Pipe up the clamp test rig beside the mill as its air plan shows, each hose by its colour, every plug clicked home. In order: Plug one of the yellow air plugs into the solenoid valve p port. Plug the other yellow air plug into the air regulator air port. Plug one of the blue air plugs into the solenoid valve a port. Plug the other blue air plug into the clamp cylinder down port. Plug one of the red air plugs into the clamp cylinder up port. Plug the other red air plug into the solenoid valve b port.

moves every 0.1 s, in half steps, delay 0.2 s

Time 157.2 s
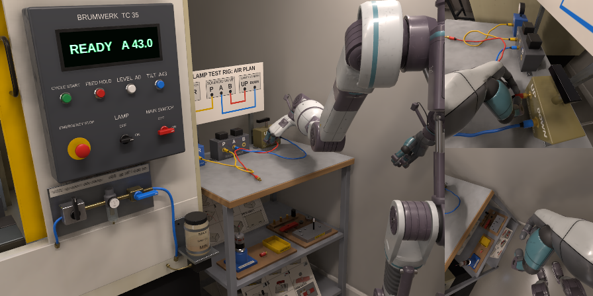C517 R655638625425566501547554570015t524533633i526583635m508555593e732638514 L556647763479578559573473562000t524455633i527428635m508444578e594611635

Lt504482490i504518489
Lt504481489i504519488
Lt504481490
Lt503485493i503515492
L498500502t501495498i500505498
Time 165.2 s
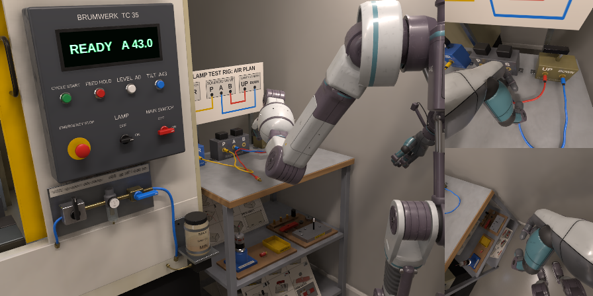C517 R655638625424566501547554570015t524533633i526583635m508555593e732638514 L551636731540587527584476451017t524468633i526416635m509446593e548622594

L476500453496542502500
L476500453496542502500
L476500453496540502500
L476502453496540502500
L478502452496540502500
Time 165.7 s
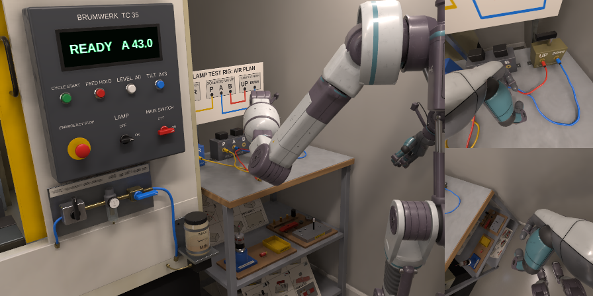C517 R655638625424566501547554570015t524533633i526583635m508555593e732638514 L546636719543590508562477425017t524468633i526416635m509446593e534617583

L478502452496540502500
L478504452499540504500
L478504452499540504500
L478504454499540504500
L478504454498540502500
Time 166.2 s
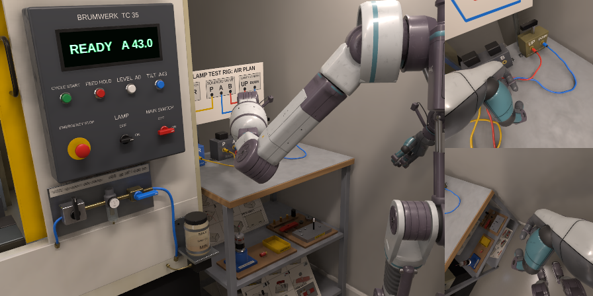C517 R655638625424566501547554570015t524533633i526583635m508555593e732638513 L540636706539592492532478408017t524468633i526416635m509446593e523610574

L478506454498540502500
L480506456499540504500
L480506458501540504500
L482506458501540504500
L483506460501540504500
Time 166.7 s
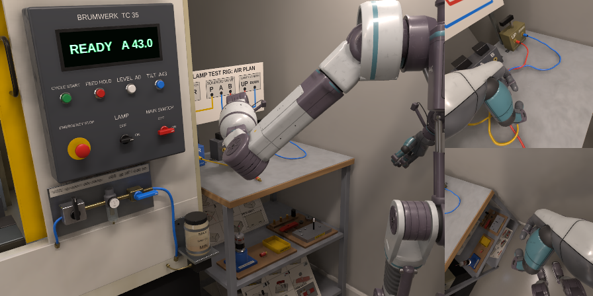C517 R655638625424566501547554570015t524533633i526583635m508555593e732638514 L535638693529593479499478402017t524468633i526416635m509446593e514604568

L483508462501540504500
L483508464501540504500
L485510464501540504500
L487510465502540504500
L488510467502540504500
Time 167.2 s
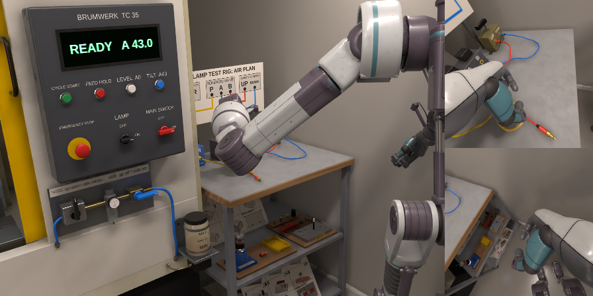C517 R655638625424566501547554570015t524533633i526583635m508555593e732638514 L530640683516595473465479409017t524468633i526416635m509446593e509598563

L490508471502540502500
L491510475502540502500
L491514477502540502500
L493512479502540504500
L495512480504540503500
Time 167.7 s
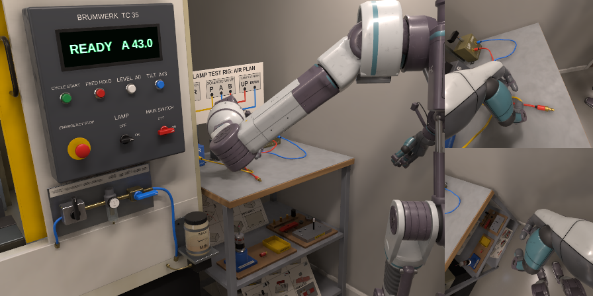C517 R655638625425566501547554570015t524533633i526583635m508555593e732638514 L527643675502596473436480426017t524468633i526416635m509446593e505594561

L496512484504540501500
L496516488504540501500
L497514492504540501500
L499512496502532500500
L502508498502522500500
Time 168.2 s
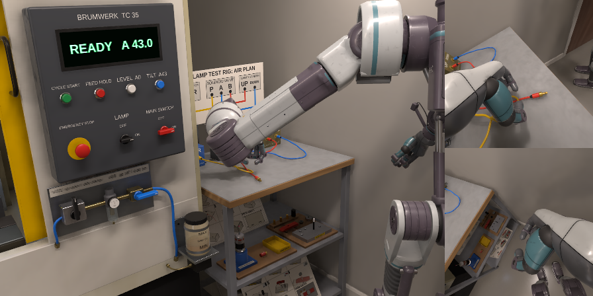C517 R655638625425566501547554570015t524533633i526583635m508555593e732638514 L525646671490597478414481453017t524468633i526416635m509446593e503590562

L500506498500512500500
hold
L500500500500500500500
hold
L502502498
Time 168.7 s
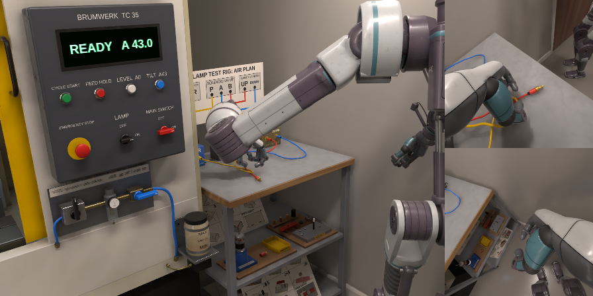C517 R655638625425566501547554570015t524533633i526583635m508555593e732638514 L524648670486597482407481469017t524468633i526416635m509446593e502589565

L506510485503498490500
L513520472508498481500
L515530464507496479500
L515532464506498483500
L513532474503498490500
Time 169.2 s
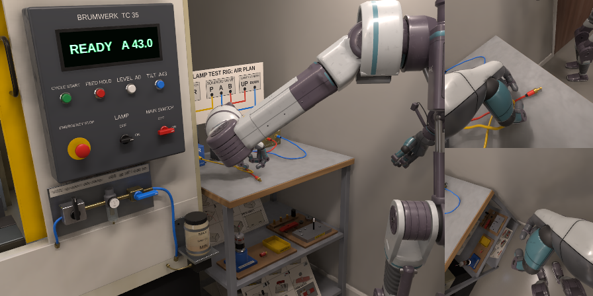C517 R655638625424566501547554570015t524533633i526583635m508555593e732638514 L526650668493599484406488467017t524468633i526416635m509446593e504592560

L508528483
L505522493
L502520498
hold
L500504500
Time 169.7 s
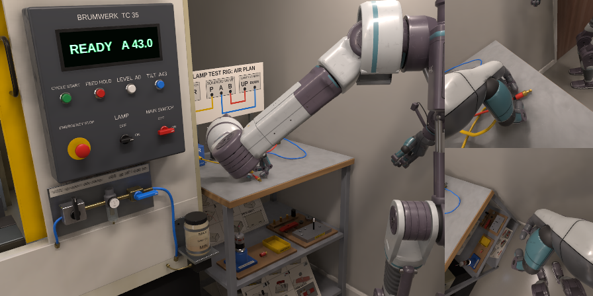C517 R655638625425566501547554570015t524533633i526583635m508555593e732638514 L529658662501599487406496466017t524468633i526416635m509446593e508597553

L500500500
hold
Lt500498500i500501501
L500504500t500495500i500505501
L500506500
Li501505500
Li501505500
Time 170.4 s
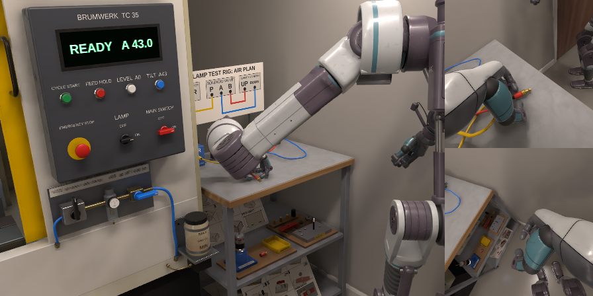C517 R655638625425566501547554570015t524533633i526583635m508555593e732638514 L529659662501599487406496466014t524466633i526417635m509446593e508598553

L498506498t500499500i501505500
Lt500498500i500504501
Lt500497500i500504501
Lt500496500i500504501
Lt500496500i500504501
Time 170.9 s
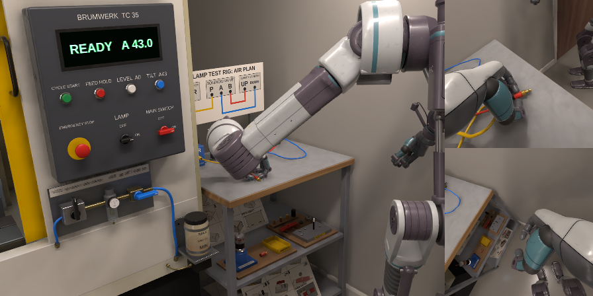C517 R655638625425566501547554570015t524533633i526583635m508555593e732638514 L529659662501599487406497466006t524462633i527426635m509446593e508598553

Lt500501500i500500501
Lt501494497i501506497m500500498
Lt502486493i503512493m500501496
Lt503480490i504517490
Lm500500496
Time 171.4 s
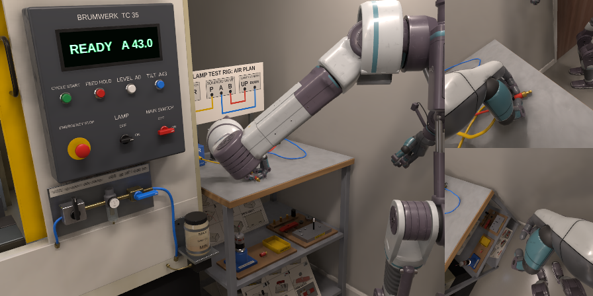C517 R655638625424566501547554570015t524533633i526583635m508555593e732638514 L529659662501599487406497466001t524459633i527429635m509446592e508598553

L500500500t503481491i503517491m500500496
L501488504m500500496
L501474508500496500500m500500496
L500470512500484500500i503517490m500500496
L500474512500470498500
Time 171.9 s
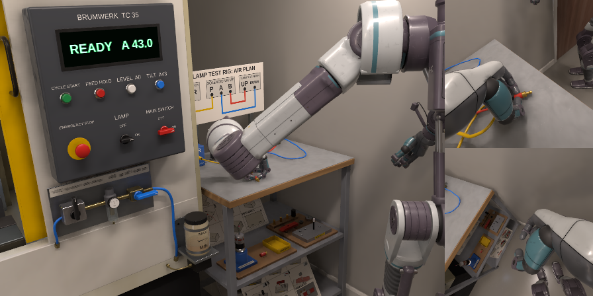C517 R655638625425566501547554570015t524533633i526583635m508555593e732638514 L529659662501599487406496466000t524457632i528431635m509446586e508598553

L500480512500462498500m500500497
L500482512500460498500
L502484514500460498500m500499498
L500486518500460498500e521524479
L501486520500460498500m500498498
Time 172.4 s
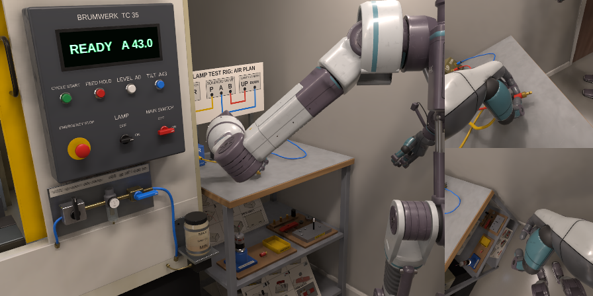C517 R655638625424566501547554570015t524533633i526583635m508555593e732638514 L529652665506599487418497443000t523457633i527431635m509446581e509599549

L501488520500460498500
L501486524502460498500
L501488524502460498500
L501488526502460498500
L501488526502460498500
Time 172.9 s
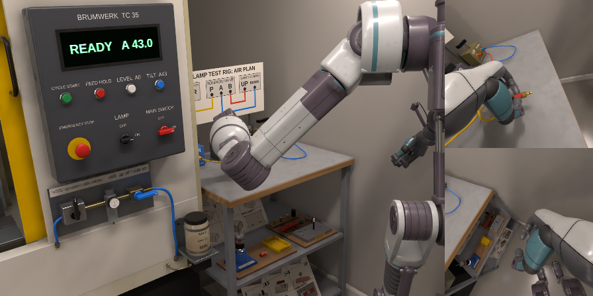C517 R655638625425566501547554570015t524533633i526583635m508555593e732638514 L530649670513599490443499418000t523457633i527431635m509444578e514604545

L502490528502460500500
L504490528502460500500
L504492530502460500500
L502492530502460498500
L502494530502460498500
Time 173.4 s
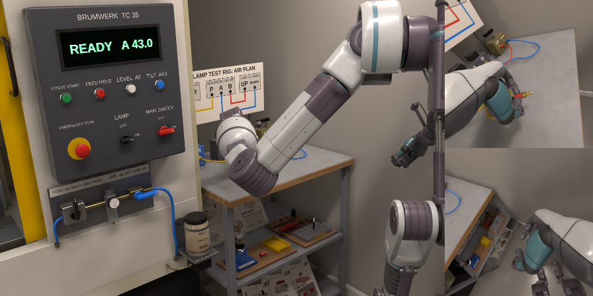C517 R655638625425566501547554570015t524533633i526583635m508555593e732638514 L530645678518598496475500403000t523457632i527431635m509444578e520610544

L504492532502462500500t504480490i504519489e540534513
L504494532502462500500
L504494534504460499500
L502496534502460502500
L504496534502460502500
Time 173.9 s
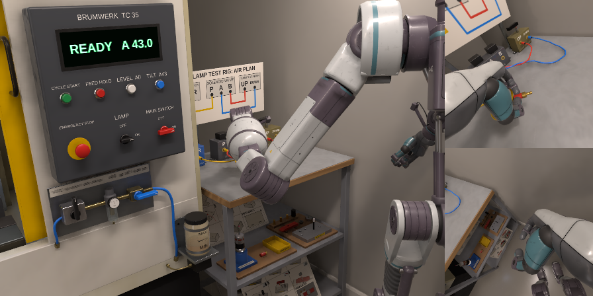C517 R655638625425566501548554570015t524533633i526583635m508555593e732638514 L531643686521598503510501401000t523457633i527431635m509444578e528617547

L503494536502460502500
L505498536502460500500
L505496536504460501500
L505498536502460502500
L505500536502460502500
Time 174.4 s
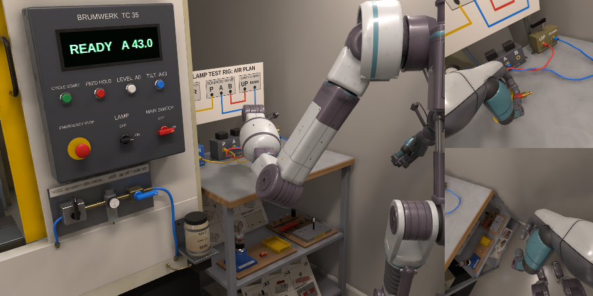C517 R655638625425566501548554570015t524533633i526583635m508555593e732638514 L531642695519597513545503411000t523457633i527431635m509444578e540626555

L505500536502460502500
L505500536502460502500
L505500536502460502500
L505500536502460504500
L505502536502462504500
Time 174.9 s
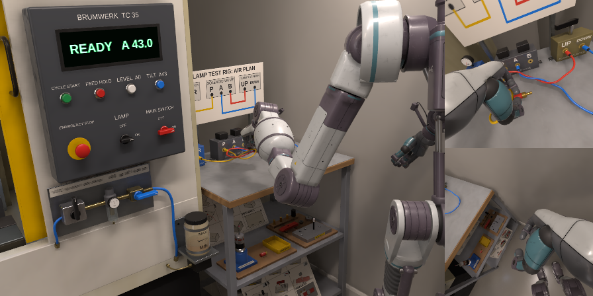C517 R655638625425566501548554570015t524533633i526583635m508555593e732638514 L532641705514597521574504432000t523457633i527431635m509444578e555632567

L505502536502460502500
L503504536500460502500
L505502536501460504500
L504502534501460504500
L502504532502460504500
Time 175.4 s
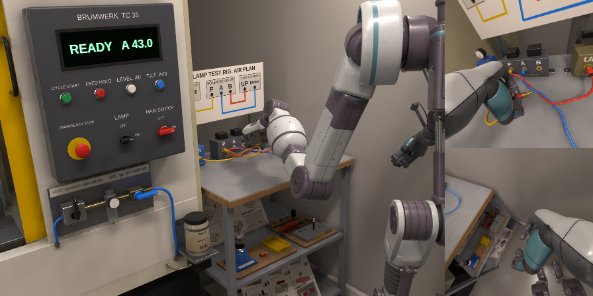C517 R655638625425566501548554570015t524533633i526583635m508555593e732638514 L532641714506596527593505463000t523457633i527431635m509444578e570635582

L502506532501460504500
L502504532501460504500
L504504532501462504500e514480559
L502506528501460504500e491476554
L497506527501460504500e500474559
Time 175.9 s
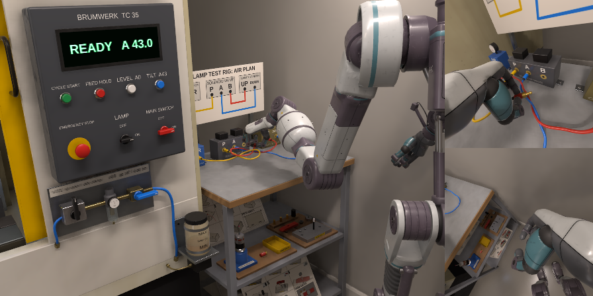C517 R655638625425566501548554570015t524533633i526583635m508555593e732638514 L531642723494596529600507498000t523457633i527431635m509444578e583632599

L497504527501460504500
L499506526501460504500
L501506524501460504500
L499504524501462504500
L497506521501462504500
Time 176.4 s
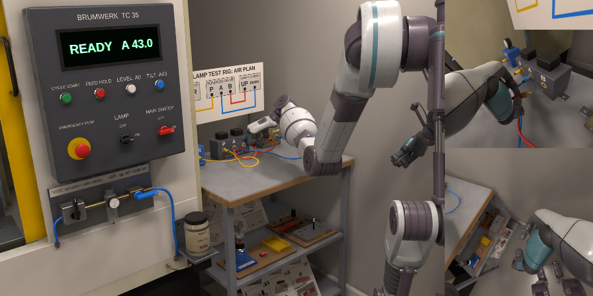C517 R655638625425566501548554570015t524533633i526583635m508555593e732638514 L530644730482595526594509533000t523457633i527431635m509444578e586626614

L497506521501462504500
L496508519500470502500
L494506517500482502500
L495504509500492500500
hold
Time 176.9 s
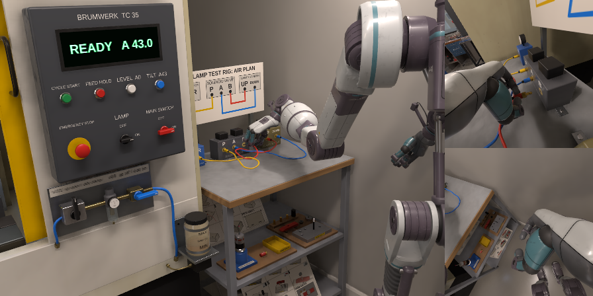C517 R655638625425566501548554570015t524533633i526583635m508555593e732638514 L529645735472594520578510562000t523457633i527431635m509444578e591615630

hold
hold
hold
L494510501
L488518504
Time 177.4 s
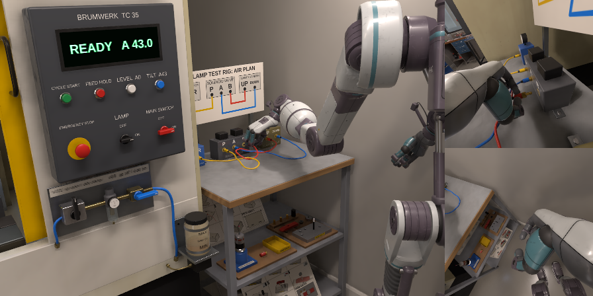C517 R655638625425566501547554570015t524533633i526583635m508555593e732638514 L528646736471594519576510564000t523457633i527431635m509444578e591613632

L484522504
L484516504
L490512501
hold
hold
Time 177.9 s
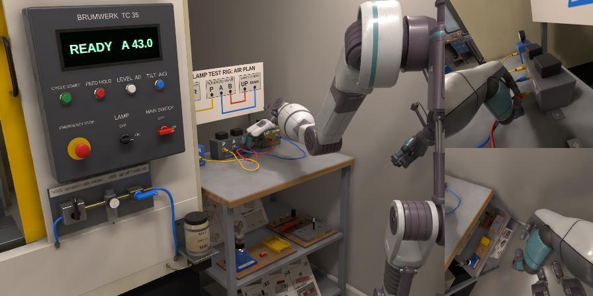C517 R655638625425566501547554570015t524533633i526583635m508555593e732638514 L525650737471594518576510564000t523457633i527431635m509444578e590612633

hold
L497498504
L493496507
L493494509
L495498509
L495498511
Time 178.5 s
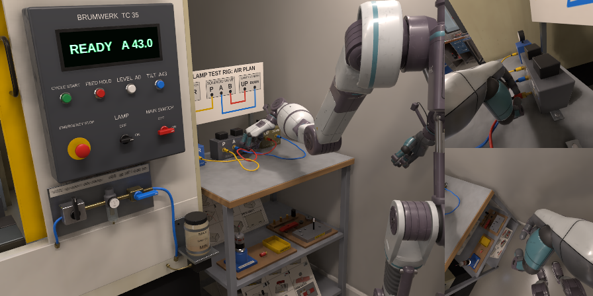C517 R655638625425566501547554570015t524533633i526583635m508555593e732638514 L525650738471594518576510564000t523457633i527431635m509444578e589612634

L495498509
L497496508
L499494508
L498494512
L494498515
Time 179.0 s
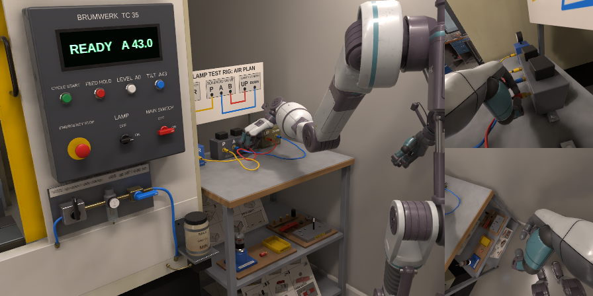C517 R655638625425566501547554570015t524533633i526583635m508555593e732638514 L524649739472594518576510564000t523457633i527431635m509444578e588610636

L492498513
hold
hold
hold
L498500502t504485493i503515492
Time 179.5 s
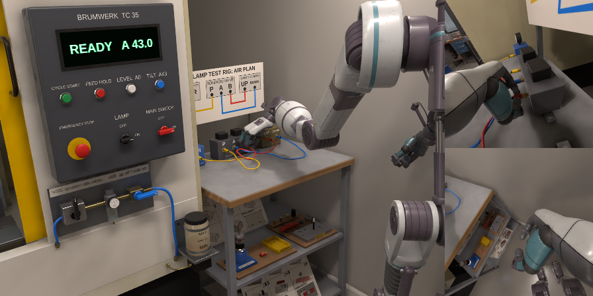C517 R655638625425566501547554570015t524533633i526583635m508555593e732638514 L523648741471594518576510565000t522456633i527431635m509444578e588608637

L500500500t501495498i501505498
Lt500501500i500501500
L500502500500500500500i500499500
L504504498506492503500t500500499
L507506493515482506500t500500499i500499499
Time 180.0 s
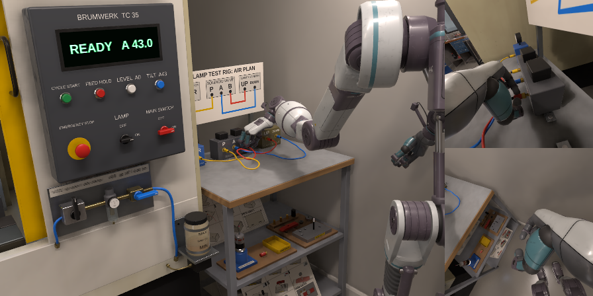C517 R655638625425566501547554570015t524533633i526583635m508555593e732638514 L523648741471594519576510565001t521458633i527430636m509444578e588608637

L512506486519478510500t500502499i499497499
L514506484521476509500t500504500i499496499
L514506482521476509500t500504500
L512504484519478508500t501501500i500497500m500501504
L509504489511486505500t502499501m500501507
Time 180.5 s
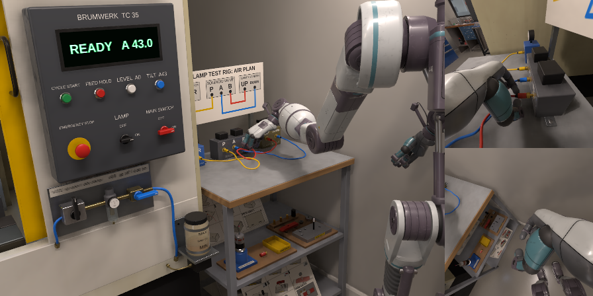C517 R655638625425566501547554570015t524533633i526583635m508555593e732638514 L525649739462589527563504577006t521461632i527426635m509444578e592611635

Lt502498501m500500507
Li499499501m500500508
Lt501499500m500500507
Lm500501506
hold
